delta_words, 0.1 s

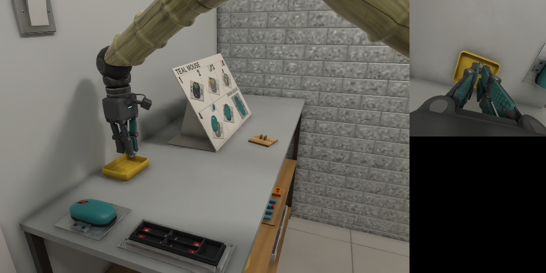R -226 337 752, 2 100 -1, -38 0 -92, 8. Camera 1178, -1 38 92, 100 2 0

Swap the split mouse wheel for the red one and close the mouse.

R left 10 down 8 away 3 tipaway 0 close 3
